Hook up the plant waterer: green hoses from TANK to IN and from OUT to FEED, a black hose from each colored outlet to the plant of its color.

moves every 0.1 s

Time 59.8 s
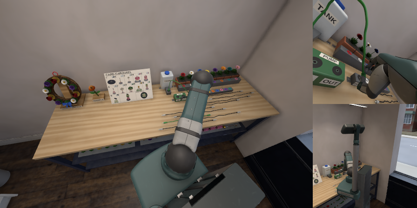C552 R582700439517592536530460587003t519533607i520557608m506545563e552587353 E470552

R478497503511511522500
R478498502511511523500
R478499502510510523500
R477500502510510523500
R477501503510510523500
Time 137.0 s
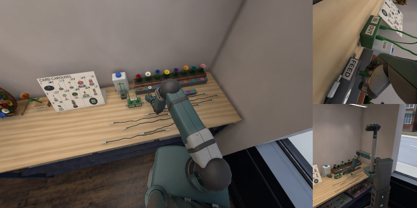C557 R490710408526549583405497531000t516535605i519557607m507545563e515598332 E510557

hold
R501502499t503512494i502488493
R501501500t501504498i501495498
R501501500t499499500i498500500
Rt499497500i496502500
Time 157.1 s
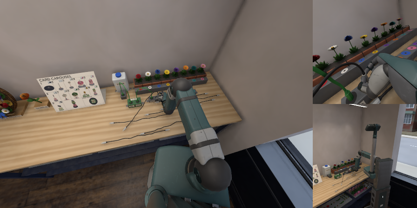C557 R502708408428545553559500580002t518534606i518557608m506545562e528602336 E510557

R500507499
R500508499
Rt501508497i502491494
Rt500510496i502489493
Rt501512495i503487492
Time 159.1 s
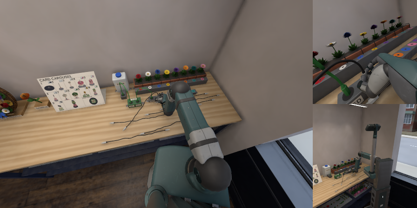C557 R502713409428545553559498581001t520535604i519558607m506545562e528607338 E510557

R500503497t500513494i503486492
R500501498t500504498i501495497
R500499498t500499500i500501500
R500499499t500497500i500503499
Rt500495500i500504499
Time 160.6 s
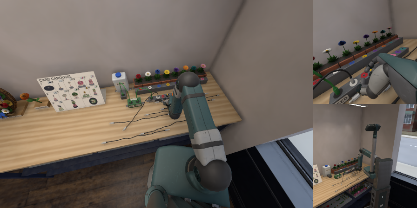C557 R514703395434552554562497578010t518529606i518565608m506543574e534589335 E510557

R493468462496491485500
R474463468496486485500
R462462473496483485500
R457465475496481485500
R454473475496480485500
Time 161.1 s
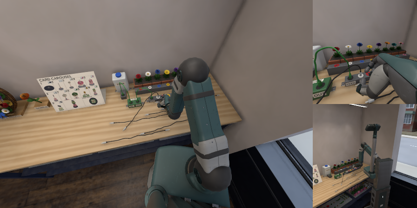C557 R504684375443575534537487592010t518529606i518565608m506543574e529563320 E510557

R452482474497479485500
R451493474498478485500
R451501473498477485500
R452506474499477485500
R452508474500477486500
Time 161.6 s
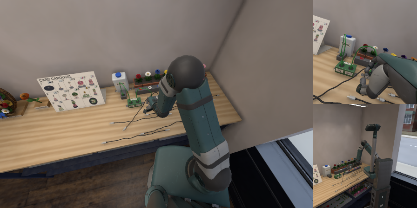C557 R480681360458590510493486599010t518529606i518565608m506543574e518554307 E510557

R452510474500477486500
R453512474500477487500
R454517474501477487500
R455524474501477488500
R457533476502479489500
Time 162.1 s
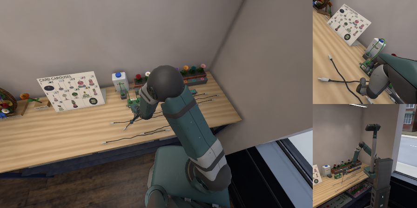C557 R456690346482598498449492586010t518529606i518565608m506543574e504559302 E510557

R460540478502480490500
R466542480501483492500
R473540483501487494500
R481532488501490496500
R487522492501493497500
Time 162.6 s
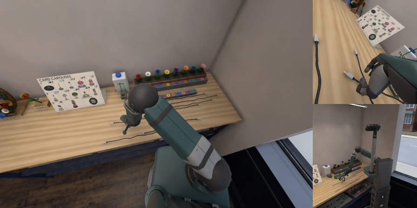C557 R442710338497600498427499568010t518529606i518565608m506543574e489576303 E510557

R493511495
R498503497500499500500
hold
R500500500
R499502500
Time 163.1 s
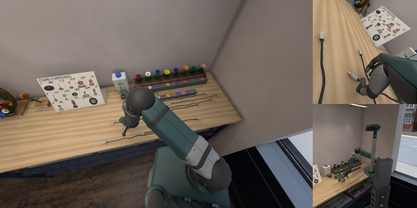C557 R439714336499600498424500565010t518529606i518565608m506543574e487579303 E510557

R498509498500499500500
R497516496501498499500
R498519496501498499500
R498517498t500505501i501495500
R499513498
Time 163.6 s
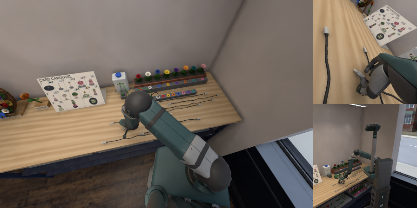C557 R438722335500600499422500562009t518530606i518564608m506543574e484585304 E510557

R500508499500500500500t500504500i501495500
R500504500i500495500
R500502500t500499500i500495500
Rt500498499i500499499
R501502499t500500499m500500497
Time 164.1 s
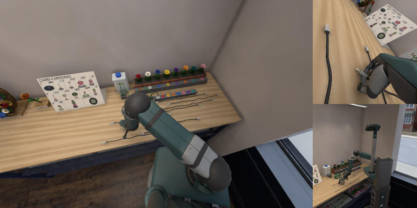C557 R437724335499600499422500562004t518532606i518558608m507543574e483587304 E510557

Rt500503499i500498499
Rm500500497
Rm500500497
R501502500500501501500
R501502501498508506500
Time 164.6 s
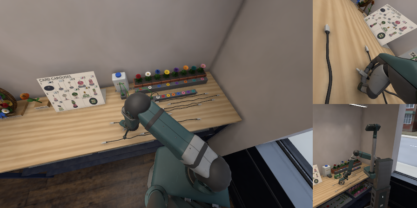C557 R437724335499600499422499563002t518533606i518558608m507543569e483588304 E510557

R502502502495515511500t500501500
R502502502493518514500
R502502503493518515500
R502503503493518515500
R502503502492517516500
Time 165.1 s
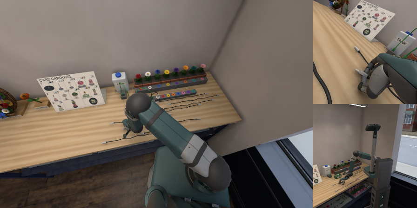C557 R437724335472596492447492584002t517534605i518559608m507543569e484591306 E510557

R501504502492517516500
R501504503492516517500
R502504503492516517500
R501504503491515518500
R501504503491515518500i501496498
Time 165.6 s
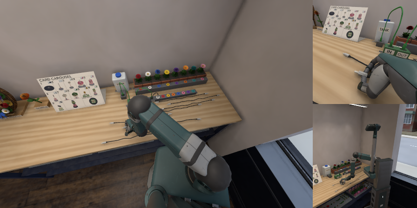C557 R437724336442581491477494597002t518534605i518559608m507543569e483597308 E510557

R501504503491513517500
R501503502494508511500
R500503501498503504500
R500503501
hold
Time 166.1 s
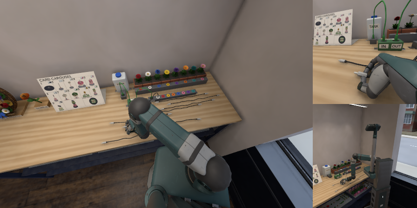C557 R436724337428569493490500599002t518533606i519558608m507543568e483602309 E510557

Rt500503499i500496499
Rt500507497i501492497m500501500
R500501500t501513494i502488493m500501498
R500495500t501515492i503486492m500500497
R500487500500500500500m500500497
R501474503502499499500i503486492m500500497
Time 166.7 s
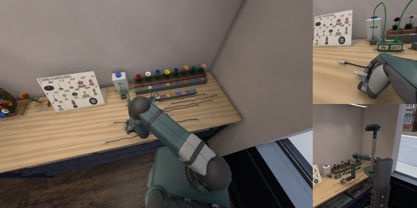C557 R437722337429570493490500599001t518534606i519557607m507544566e484599309 E510557

R503464506503499498500m500501498
R505453511505499497500
R507445515507498495500
R509443518509497493500
R511444521510496492500
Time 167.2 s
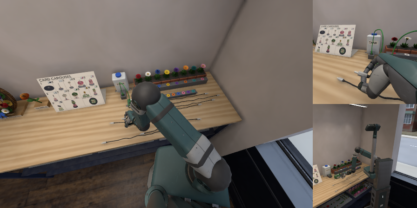C557 R440695344435576498486490598001t518534606i519557608m507545563e493574306 E510557

R514452529513495489500
R518462537517494486500
R520475541519493484500
R521486542519493483500
R521492542518493482500
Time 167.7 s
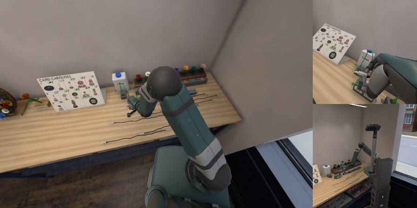C557 R451678364456588518468466589001t518534606i519557608m507545563e506560306 E510557

R521494543518493481500
R522496542517493481500
R522496542517493480500
R521496541517493480500
R521496540516493480500
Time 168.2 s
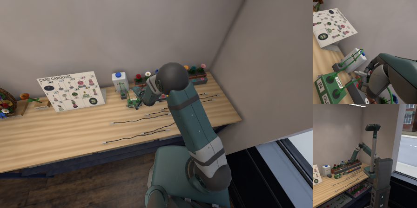C557 R463675388485589543442457569001t518534606i519557608m507545563e512563312 E510557

R522496541516493479500
R522496540515493478500
R521497540515493478500
R520498540514493478500
R520506540514494478500
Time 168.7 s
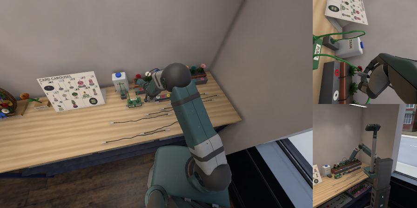C557 R475673412512574566418469549001t518534606i519557608m507545563e516568319 E510557

R520516540514494479500
R518531537512495480500
R514542531509495483500
R510542523507497488500
R506535516505498492500
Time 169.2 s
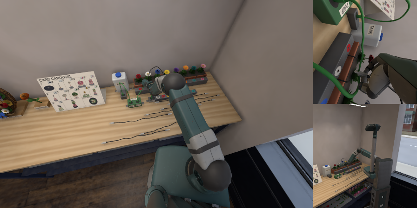C557 R483687429526554580408490537001t518534606i519557608m507545563e517590330 E510557

R504526510503499495500
R502517506502499497500
R501508503
hold
hold
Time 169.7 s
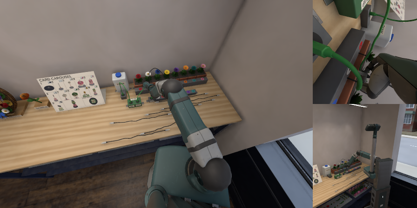C557 R485697434528548583406495535001t518534606i519557608m507545563e517599333 E510557

hold
hold
R500502501504500501500t502516492i504484491m500500499
R500503501507500502500t502517491i504483490
R499504501508500503500
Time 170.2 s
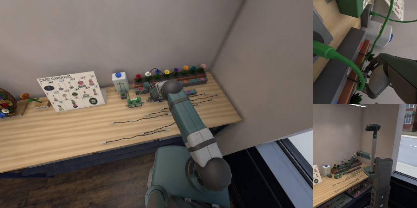C557 R485697434527544585407491534001t518534606i518557608m507545563e517601333 E510557

R499504501508500503500t502518490i504483489
R500505500505500501500
R500507500
R500507501
R500508500
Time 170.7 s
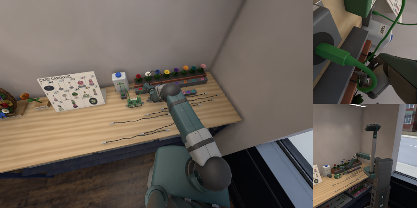C557 R485700435526539588407487533001t518534606i519557608m507545563e517607334 E510557

R500508500
R501510499500500500500
R501510499
hold
hold
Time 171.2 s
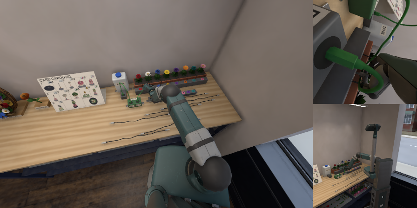C557 R485702435526538589407486533001t515535605i518557608m507545563e517609334 E510557

hold
hold
R500498501
R500491501
R500487501
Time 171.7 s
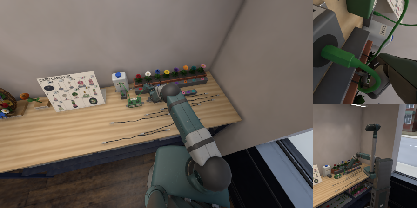C557 R485701434526539588407487533001t516535606i518557608m507545563e517607334 E510557

R500487500
hold
R500498501
hold
hold
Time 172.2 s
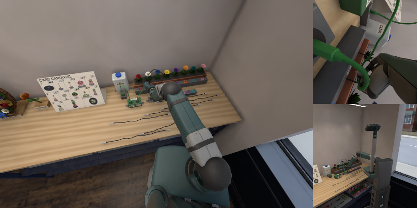C557 R485697434526539588407487533001t516535606i518557608m507545563e517604333 E510557

hold
hold
hold
R500502500496500499500
R501503500493500499500
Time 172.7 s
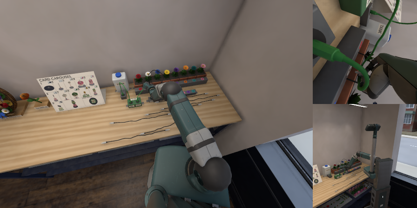C557 R485697434526540588407488534001t516535605i518557608m507545563e517603333 E510557

R501504500492501499500
R500504499492500499500
R500505500495500499500
R500507500
R500508500499500500500
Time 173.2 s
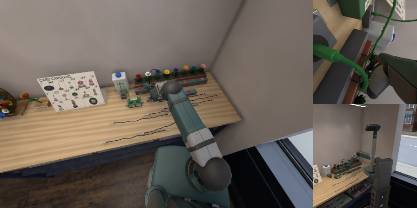C557 R485700434528549583407493535001t516535605i518557608m507545563e517602333 E510557

R500507500
R500508500
R501509499
R501507499
hold
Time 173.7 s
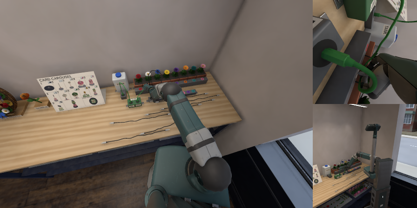C557 R485704434528549582407493536001t515535605i518557608m507545563e517605334 E510557

hold
hold
hold
hold
hold
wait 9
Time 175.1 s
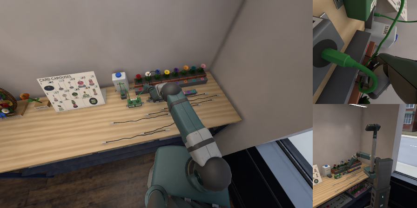C557 R485704434528549582407493536001t515535605i518557608m507545563e517605334 E510557

R501505501i504482488
R501507501t505519490i504481488
R501509500i504481487
R502512499
R502514499
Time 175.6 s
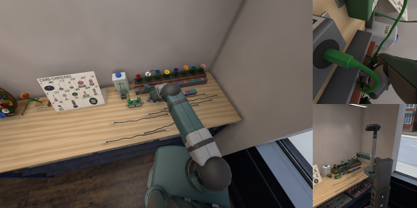C557 R485705435528549583407493536000t514536605i519557608m507545563e517607334 E510557

R502515499
R502513499
hold
hold
hold
hold
